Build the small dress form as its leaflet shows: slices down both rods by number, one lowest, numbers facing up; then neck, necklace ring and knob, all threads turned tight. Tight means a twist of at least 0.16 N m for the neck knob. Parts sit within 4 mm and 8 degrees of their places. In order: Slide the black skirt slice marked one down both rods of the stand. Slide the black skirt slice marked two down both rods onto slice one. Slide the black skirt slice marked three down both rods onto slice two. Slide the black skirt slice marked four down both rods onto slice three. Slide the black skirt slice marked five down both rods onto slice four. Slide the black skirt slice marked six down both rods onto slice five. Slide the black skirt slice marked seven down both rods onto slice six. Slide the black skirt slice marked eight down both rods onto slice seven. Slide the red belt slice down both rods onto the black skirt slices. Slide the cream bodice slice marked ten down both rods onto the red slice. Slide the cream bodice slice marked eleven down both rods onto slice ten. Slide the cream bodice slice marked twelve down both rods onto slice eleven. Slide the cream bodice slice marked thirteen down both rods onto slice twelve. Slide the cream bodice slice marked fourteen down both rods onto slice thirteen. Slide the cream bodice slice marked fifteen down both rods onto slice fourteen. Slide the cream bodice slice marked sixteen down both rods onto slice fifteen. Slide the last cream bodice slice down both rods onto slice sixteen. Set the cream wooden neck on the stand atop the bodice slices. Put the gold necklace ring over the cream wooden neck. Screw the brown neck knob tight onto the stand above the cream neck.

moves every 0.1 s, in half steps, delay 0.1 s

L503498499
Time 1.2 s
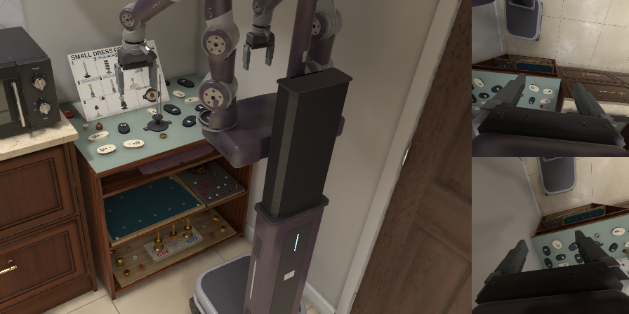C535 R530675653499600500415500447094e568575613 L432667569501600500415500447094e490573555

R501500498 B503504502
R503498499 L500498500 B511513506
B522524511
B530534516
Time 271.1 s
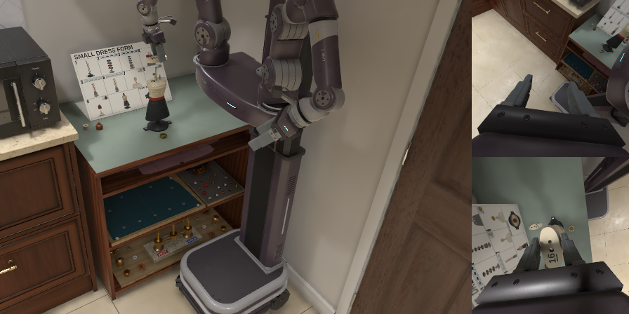C535 R432690689517598513556501417042e453576661 L523664505432570523532500595069e551570534

R500526486
R500510494
R501500499499500501500
hold
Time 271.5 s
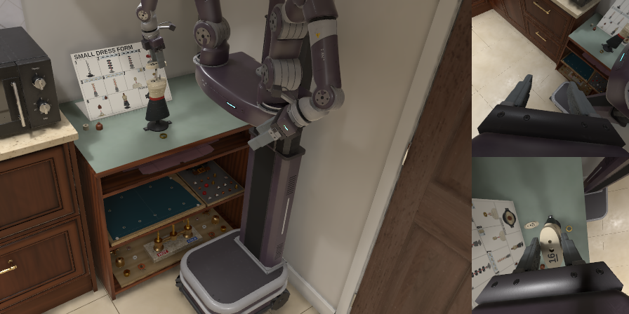C535 R432695686517598513558500419042e450578661 L522664506432570523532500595069e551570534

hold
hold
hold
hold
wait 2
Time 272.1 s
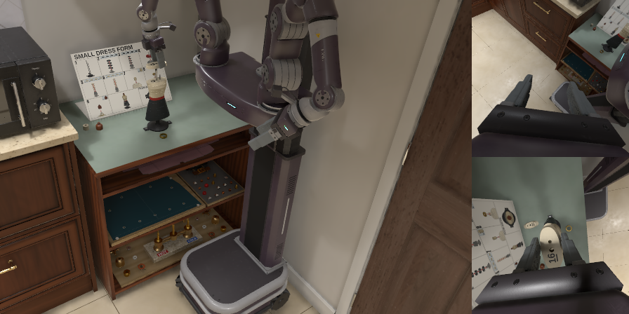C535 R432695686517598512558500419042e450578661 L523664506432570523532500595069e551570534

R501500501
hold
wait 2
R499498501501500499500
R497498503500500497500
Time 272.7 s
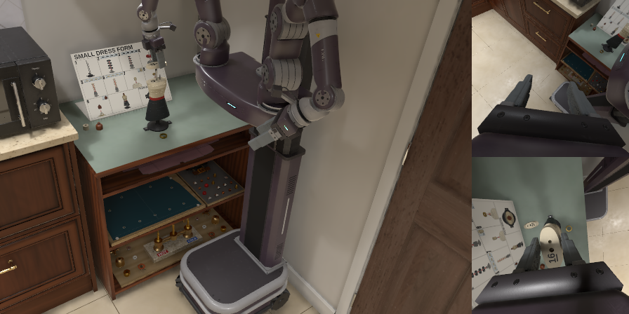C535 R432695686517598512558500419042e450578661 L523664506432570523532500595069e551570534

R499502501
R499506501
R500512500
R500514500
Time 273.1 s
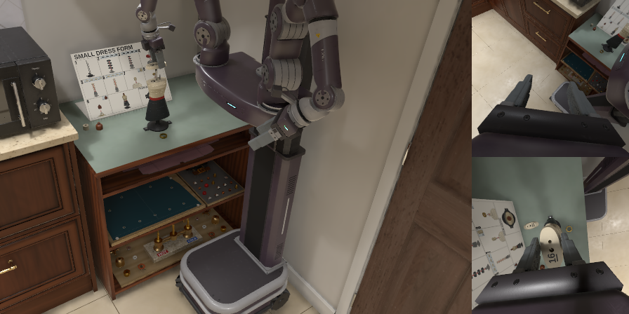C535 R431696686518598512558499419042e449579662 L523664506432570523532500595069e551570534

R501510499
hold
hold
hold
R503512500
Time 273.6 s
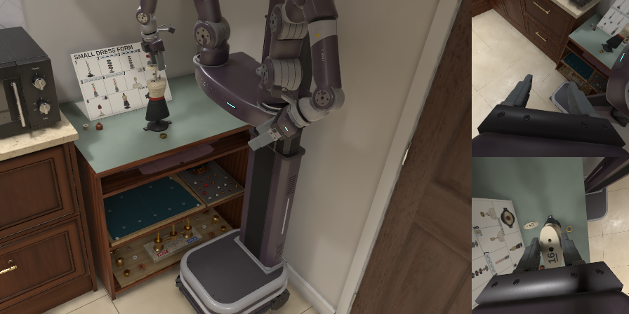C535 R431698686518598512558499419042e448581662 L523664506432570523532500595069e551570534

R503524500
R503534500
R501538501
R501540501
